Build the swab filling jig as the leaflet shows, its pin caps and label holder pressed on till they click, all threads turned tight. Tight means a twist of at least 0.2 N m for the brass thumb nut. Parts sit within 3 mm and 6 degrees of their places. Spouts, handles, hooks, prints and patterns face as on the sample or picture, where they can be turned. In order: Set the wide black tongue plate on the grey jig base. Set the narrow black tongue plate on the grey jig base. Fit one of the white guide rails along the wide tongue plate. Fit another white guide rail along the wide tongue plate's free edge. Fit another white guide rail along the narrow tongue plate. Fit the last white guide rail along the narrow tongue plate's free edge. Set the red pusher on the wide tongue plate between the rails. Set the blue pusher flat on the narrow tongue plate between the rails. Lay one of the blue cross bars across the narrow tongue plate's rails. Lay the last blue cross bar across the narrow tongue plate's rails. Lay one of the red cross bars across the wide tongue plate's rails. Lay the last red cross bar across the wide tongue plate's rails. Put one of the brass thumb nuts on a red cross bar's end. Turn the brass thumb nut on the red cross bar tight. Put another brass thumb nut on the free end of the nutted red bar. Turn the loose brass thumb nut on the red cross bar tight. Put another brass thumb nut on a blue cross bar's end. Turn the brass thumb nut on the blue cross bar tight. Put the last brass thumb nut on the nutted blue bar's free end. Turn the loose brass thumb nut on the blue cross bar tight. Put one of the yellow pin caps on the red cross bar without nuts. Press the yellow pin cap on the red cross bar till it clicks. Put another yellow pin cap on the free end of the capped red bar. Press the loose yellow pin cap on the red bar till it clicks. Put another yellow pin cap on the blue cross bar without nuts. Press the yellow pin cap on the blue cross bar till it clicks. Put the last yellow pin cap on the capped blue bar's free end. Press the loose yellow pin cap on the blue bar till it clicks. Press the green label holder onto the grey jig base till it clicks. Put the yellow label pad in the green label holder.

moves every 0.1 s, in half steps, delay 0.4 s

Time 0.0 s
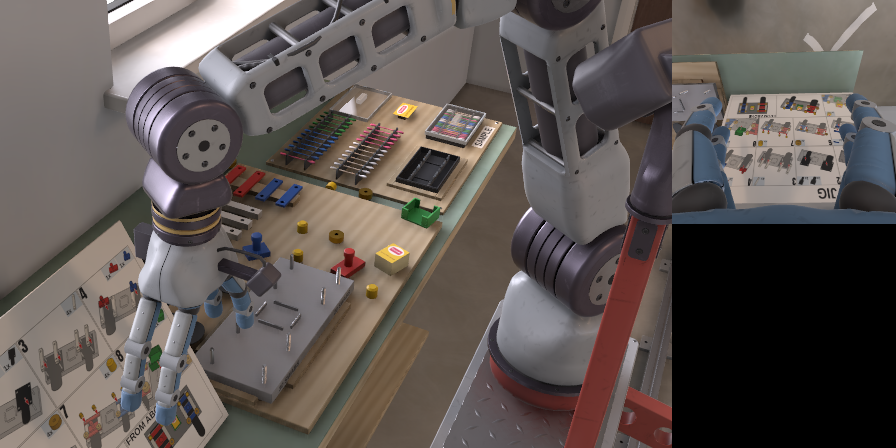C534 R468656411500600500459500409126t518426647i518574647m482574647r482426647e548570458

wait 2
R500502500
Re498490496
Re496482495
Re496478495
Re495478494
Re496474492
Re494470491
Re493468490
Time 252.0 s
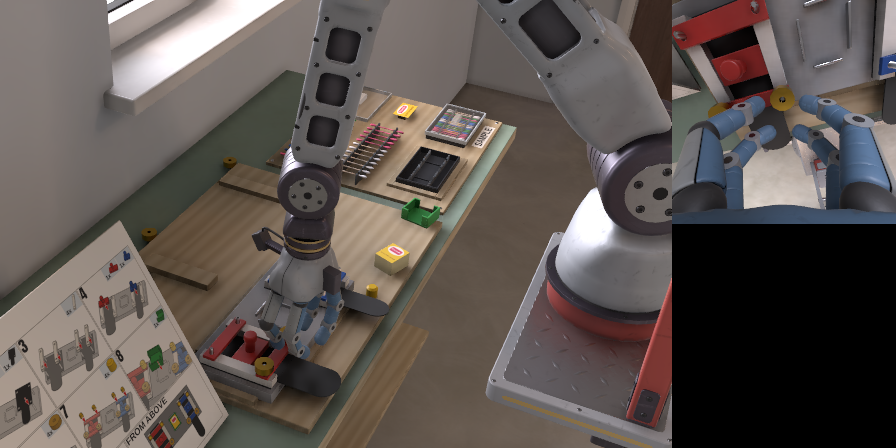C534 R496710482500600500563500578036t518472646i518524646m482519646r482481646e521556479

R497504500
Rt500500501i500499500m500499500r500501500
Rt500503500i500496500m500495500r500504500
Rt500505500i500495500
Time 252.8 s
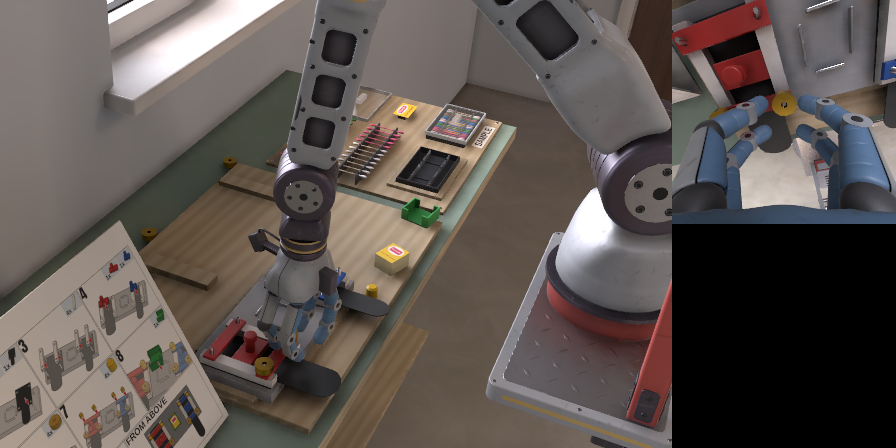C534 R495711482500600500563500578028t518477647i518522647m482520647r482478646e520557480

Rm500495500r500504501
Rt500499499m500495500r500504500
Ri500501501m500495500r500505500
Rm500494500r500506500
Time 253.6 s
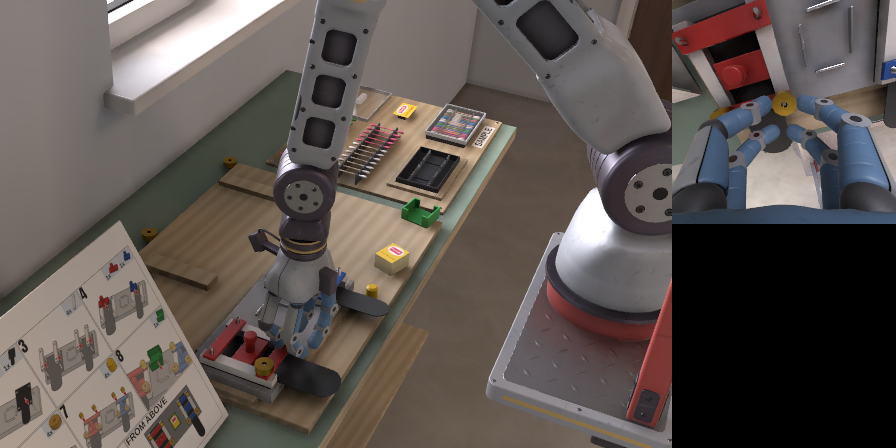C534 R495711482500600500563500578024t518481646i518521647m482509647r482488647e520557480

Rt500521491i500468485m500470481r500529482
Rt500530484i500458475m500460468r500540469
Rm500461469r500539470
hold
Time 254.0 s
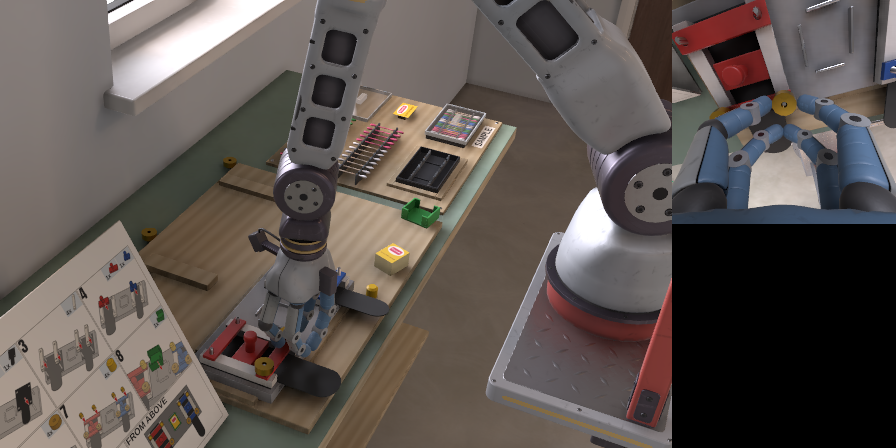C534 R495711482500600500563500578024t518481646i518521646m482506647r482492647e520557480

Rm500462470
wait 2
R498500499500512503500
R497502498500528503500
R495502496500538500500
R495502496500540500500
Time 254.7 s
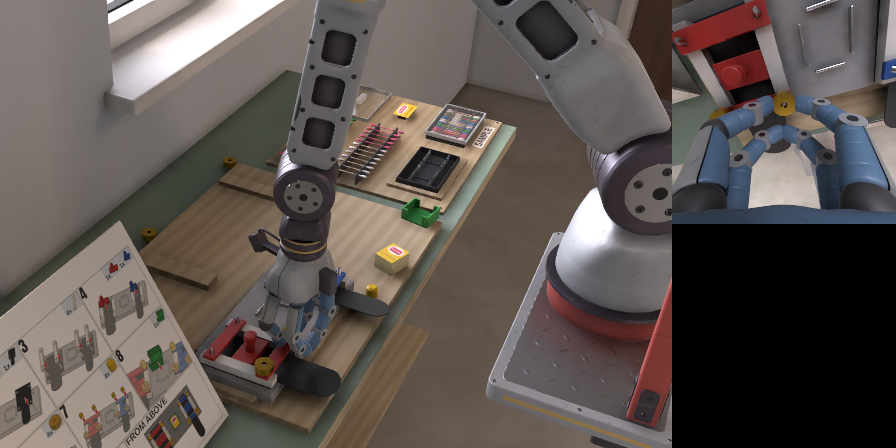C534 R495711482500600500563500578018t519484645i518517645m482503645r482494646e520557480

R495504496500540500500
R495504496500540500500
R497504498500528500500
hold
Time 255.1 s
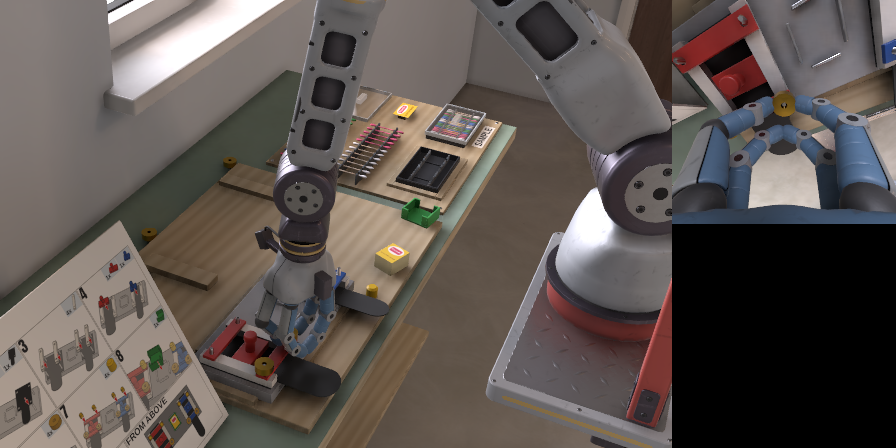C534 R494712482500600500577500564017t518484645i518517645m482503645r482494646e520557479

R500504500498504499500
hold
hold
R500502500t501524488i500465481m500466476r500534476
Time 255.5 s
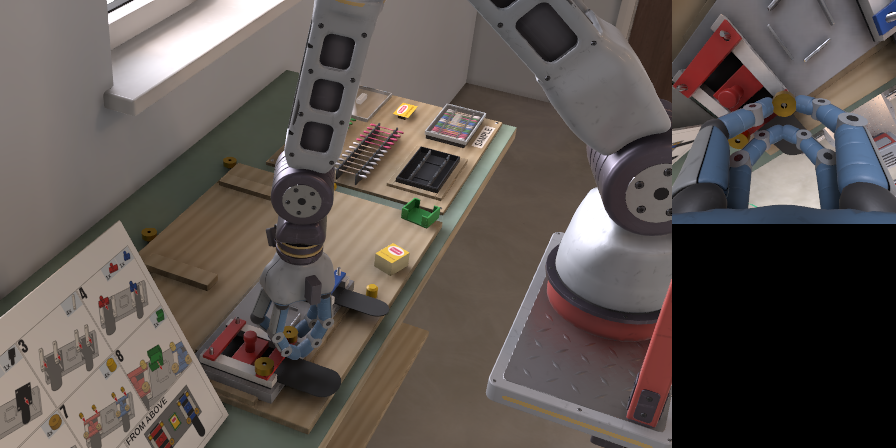C534 R494712481499600501589500545017t517484645i518517645m482503645r482494646e519558478

R500500500t501510496i500484494m500484492r500516492
R500498500t500499500i500499500m500499500r500501500
R500498500i500501500m500501500r500499500
R500496500
R500496500t500500499m500500499r500500499
Rt500499499i500501499m500501499r500499499
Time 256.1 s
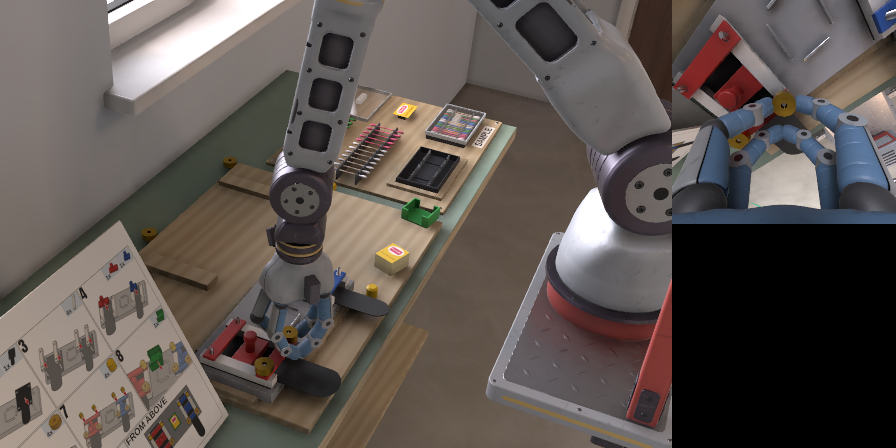C534 R494712481500600500590500545018t517484645i518518646m482503646r482494646e519558479

Rt500494500i500505500m500506500r500494500
Rt501490501i500508500m500512500r500489500
Rt501493502i500506501m500514501r500487501
R500496500t501498501i500502501m500513501
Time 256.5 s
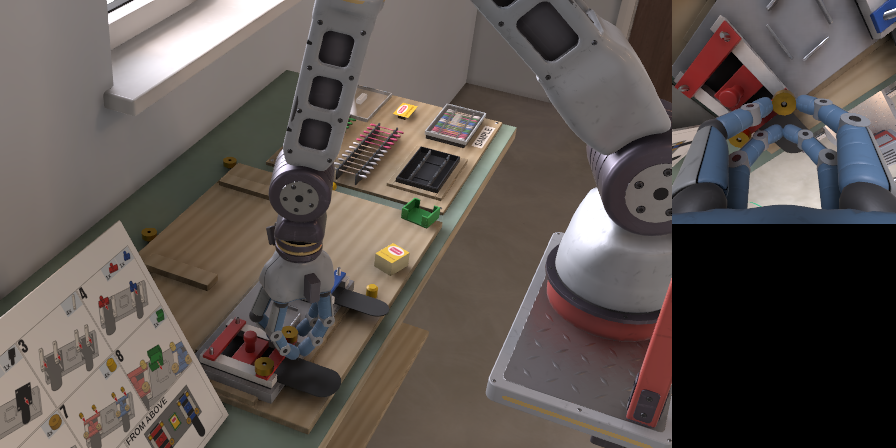C534 R494711481500600500590500544022t517481645i518520646m482506646r482491646e520557479

R499482502
R500470507502500501500m500506500r500496500
R494470528502498504500t500501500i500499500m500503500
R488476553501496506500t500501500i500499500
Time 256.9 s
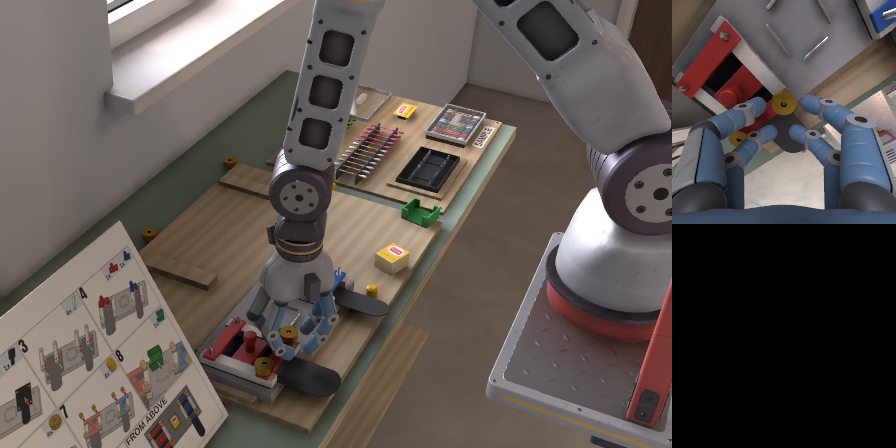C534 R494711481500600500590500544037t518473646i518526646m482515646r482482646e520557479

R482484581501496508500
R477486598503496512500
R474490605506496512500
R475492606509494512500
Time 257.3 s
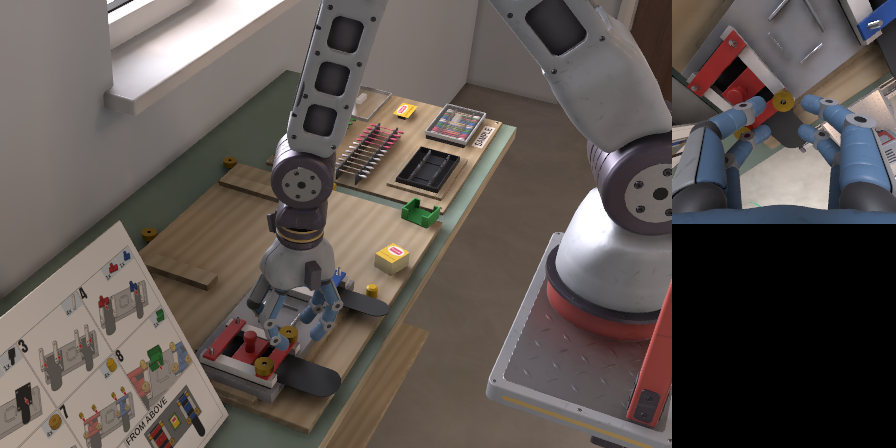C534 R493706483499600501589501545036t518474646i518526647m482524647r482476647e524553480

R475494606509494512500
R474494608509494512500
R474498608510494510500
R476500609512494511500
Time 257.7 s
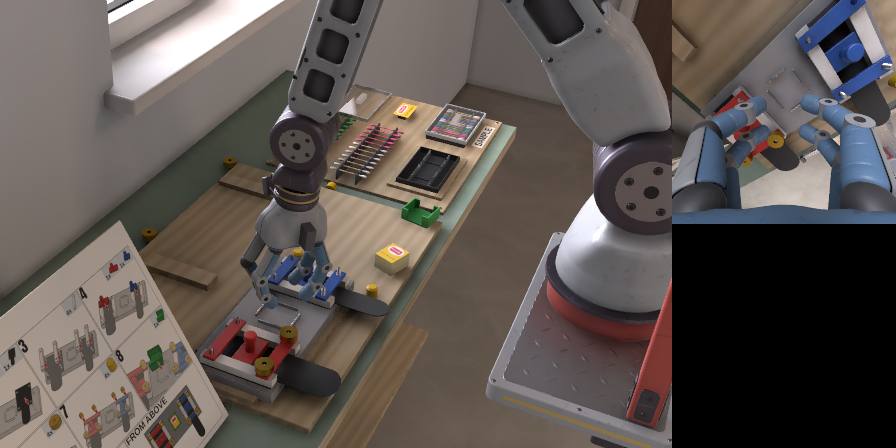C534 R488703502491600502588507547035t518475646i518525647m482525647r482475647e527552491

R476500609513496510500
R474498608513496510500
R474500608513496510500
R476502609513496510500
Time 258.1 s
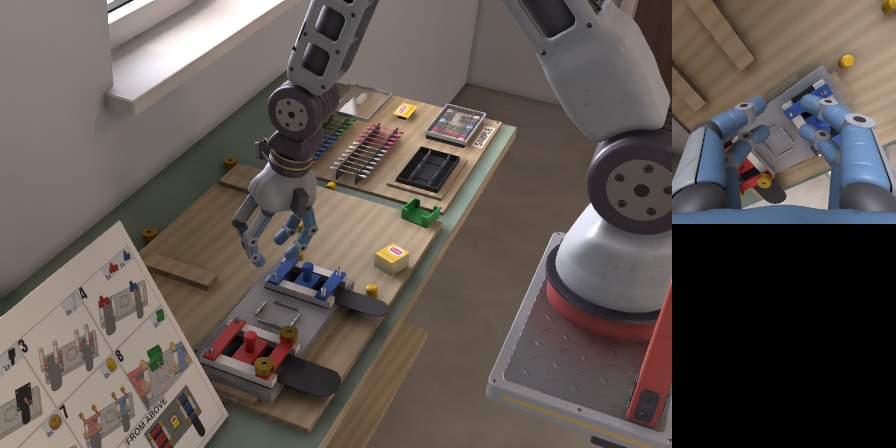C534 R483702524484598508585510552034t518475646i518525647m482525647r482475647e529554503

R476502609514494508500
R474502608515494506500
R474504608515496506500
R474506608515496506500
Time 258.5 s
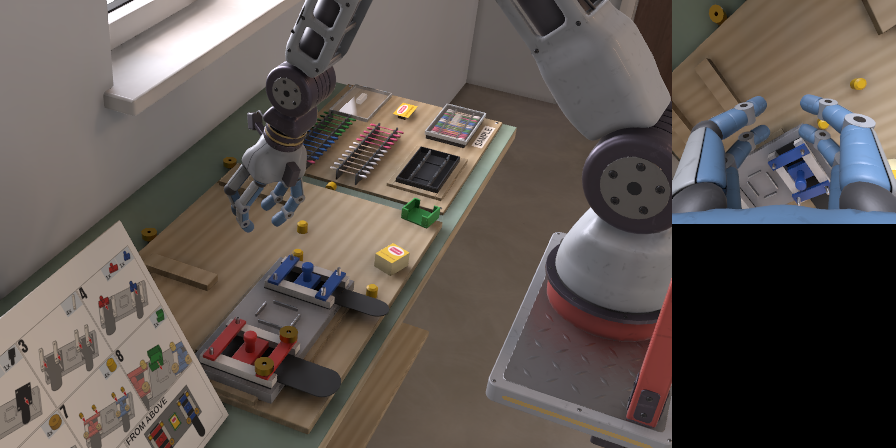C534 R478702547477596515582511555034t518475646i518525647m482525647r482475647e530558513

R476506609514496505500
R476506609514496505500
R476508609515496506500
R474510608515496506500
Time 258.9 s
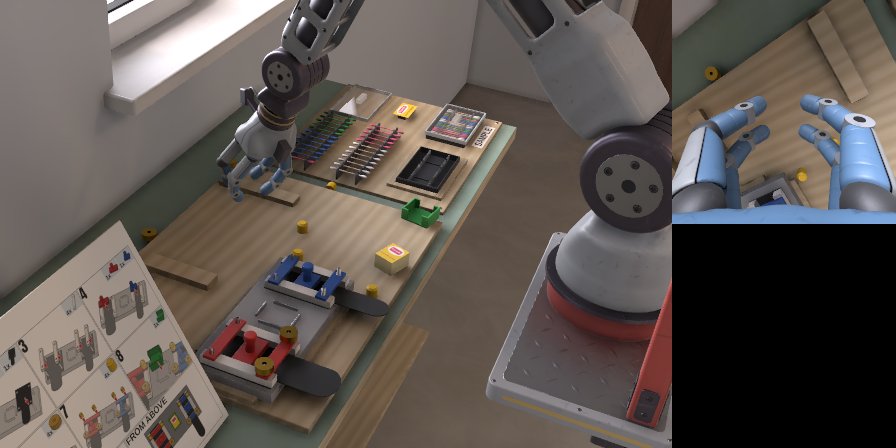C534 R472703570471593523580510559034t518475646i518525647m482525647r482475647e530564523

R474514608515496506500
R475516606516496505500
R477520600515498504500
R479524592512498504500
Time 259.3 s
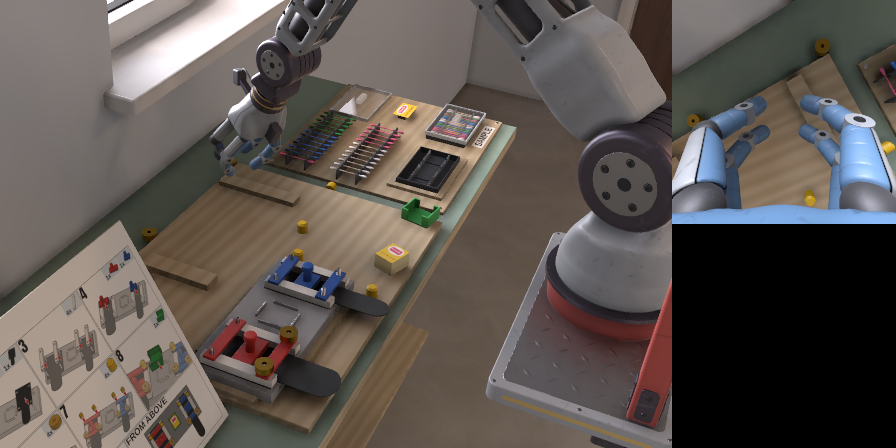C534 R467704592467589531578507563034t518475646i518525647m482525647r482475647e530573533

R486528569510498503500
R492528544508498503500
R496518519
hold
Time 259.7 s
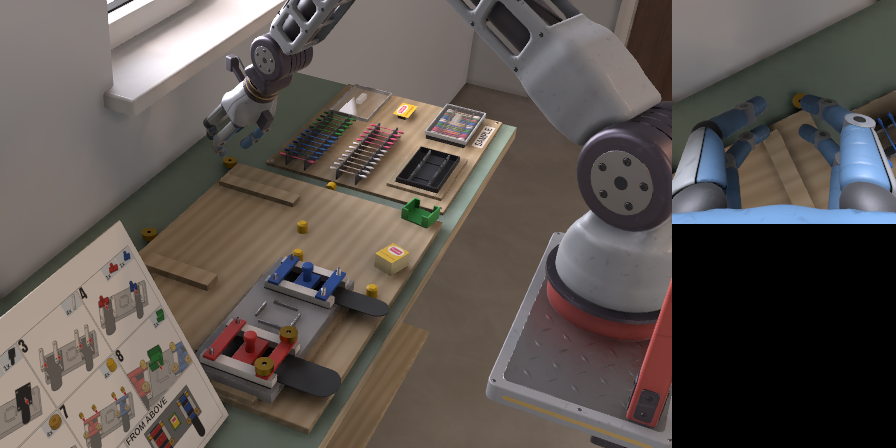C534 R462707614464584539576502565034t518475646i518525647m482525647r482475647e529585542

R500500500
hold
hold
R503512500
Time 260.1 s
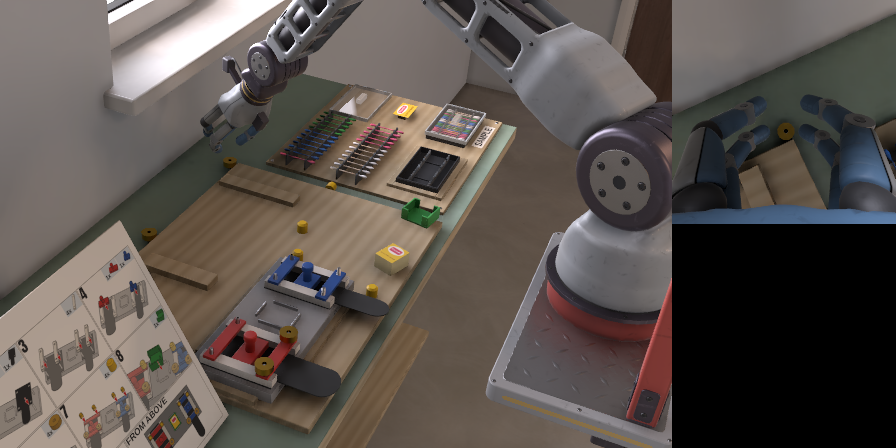C534 R459712624462582543575500566034t518475646i518525647m482525647r482475647e528594547

R503522500
R503530500
R500530500t500501500i500498500m500498500r500502500
R500530500i500499500m500499500r500501500
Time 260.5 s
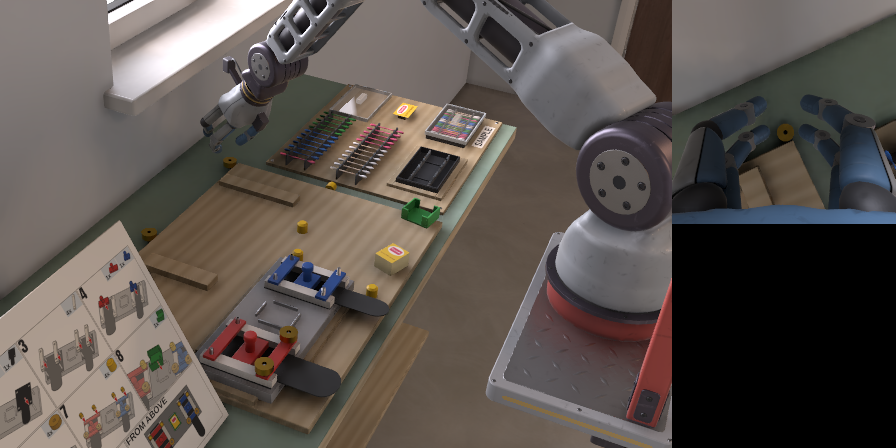C534 R459712624462582543575500566034t518475646i518525647m482525647r482475647e528594547

R500528500t500504499i500493498m500493498r500507498
R500516500t500501500i500499500m500499500r500501500
Rt500501500i500498500m500499500r500502500
Rt500506499i500492498m500492498r500508498
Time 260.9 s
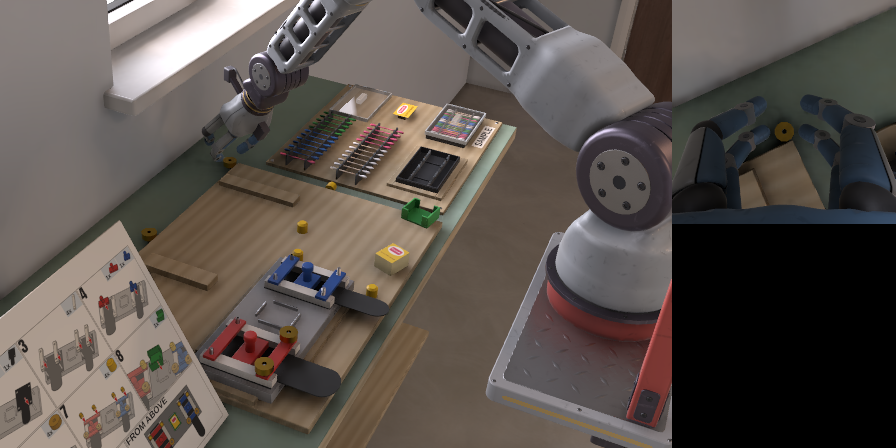C534 R460718624462582543575500566034t518475646i518525647m482524647r482475647e527598548

Rt500500501i500500501m500500501r500500501
Rt500502501i500498501m500498501r500502501
Rt500503501i500498501m500502501r500498501
Rt500505500i500495500
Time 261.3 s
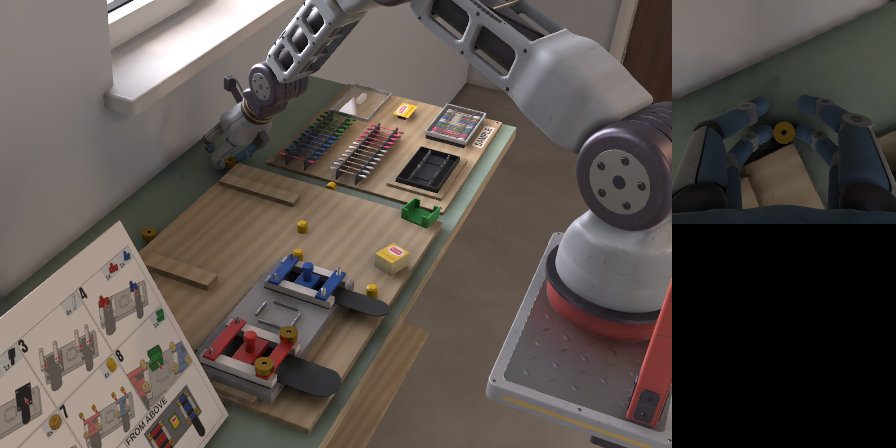C534 R460721624462582543575500566029t518477646i518522646m482521646r482478646e527601549

Rt500501500i500499500m500498500r500502500
Rt500505498i500493497m500490497r500510497
Rt500502500i500499500m500498500r500502500
Rt500502499i500497499m500497499r500504499
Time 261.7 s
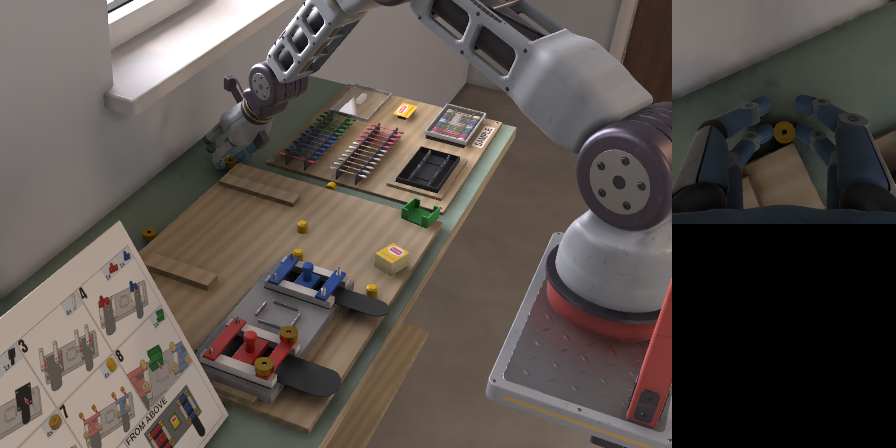C534 R460721624462582543575500566022t518480647i518518647m482520647r482480647e527601549

Rt500506498i500492497m500489496r500511496
Rt500511495i500484493m500482492r500519492
Rt500511495i500485493m500480491r500520491
Rt500506497i500491496m500481492
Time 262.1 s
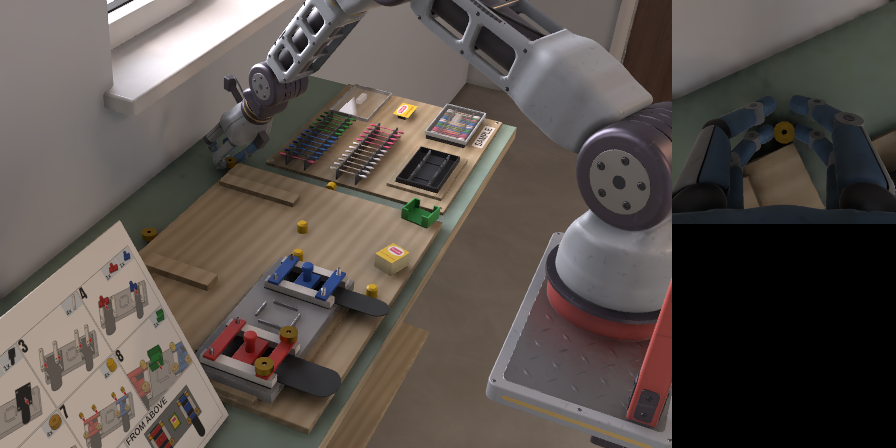C534 R460721624462582543575500566012t518485646i518513646m482519647r482481647e527601549

Rt500499501i500501501m500490497r500510497
Rt500494502i500507503m500496499r500504499
Rm500496499
Rt500499501i500502501m500493498r500508498
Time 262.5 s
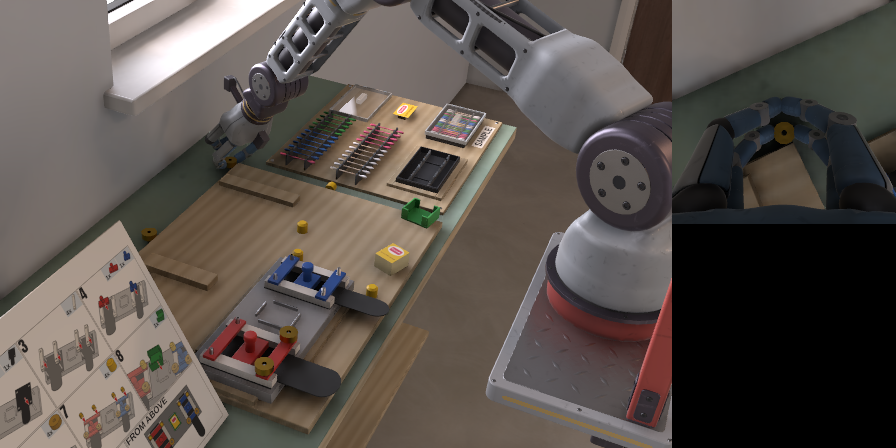C534 R460721624462582543575500566000t518492643i518504642m482517646r482483646e527601549

Rt500506498i500492497m500485495r500515494
R500496500t500510496i500487494m500480492r500520492
R500476500
R502454494500496497500t500502499i500496498m500485494r500516494
R509442474501480488500t500495502i500506503m500495499r500505499
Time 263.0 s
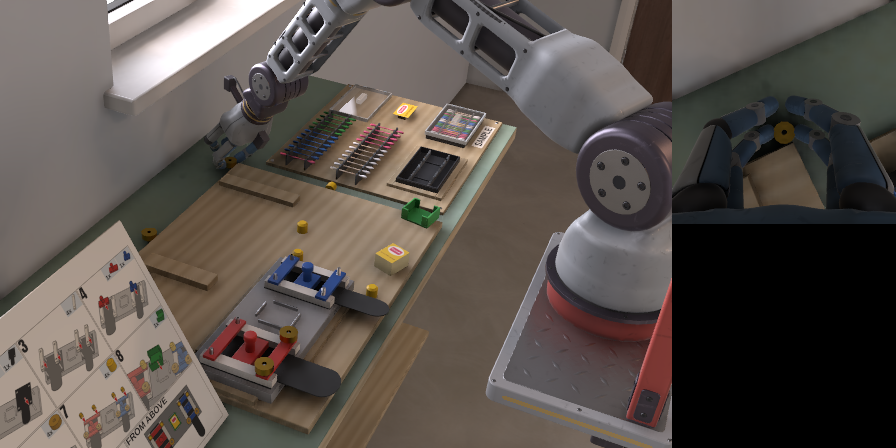C534 R460721624462582543575500566006t518487645i518510644m482518646r482482647e527601549

R519444452502462477500t500494502i500508503m500496499r500504499
R530450427502444464500t500496501i500506502m500496499
R537458410502430457500t500503499i500497498m500489496r500512496
R541468398499418454500t500509496i500487494m500482492r500519492
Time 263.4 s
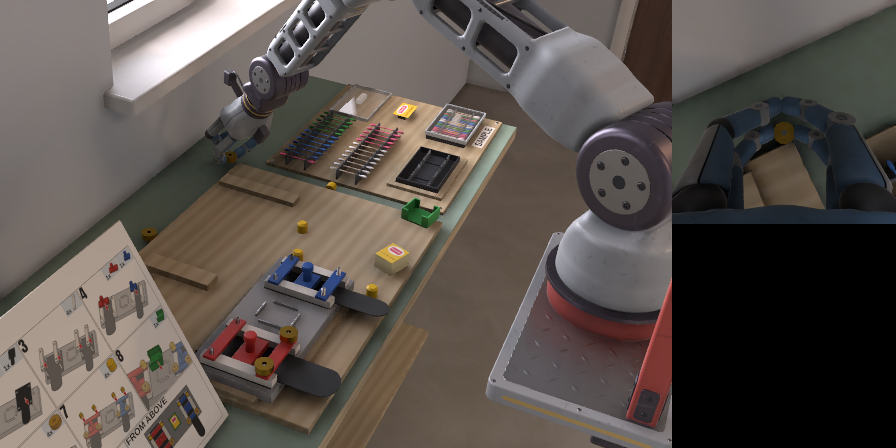C534 R460717624462582543575500567000t518492643i518504642m482517646r482482646e528597548

R543474392496412455500t500510496i500487494m500480492r500520491
R543480390494408458500t500506497m500481492
R544484391493404462500t501500500i500499500m500488496r500512495
R544488391490404467500t500495502i500507503m500496499r500504499
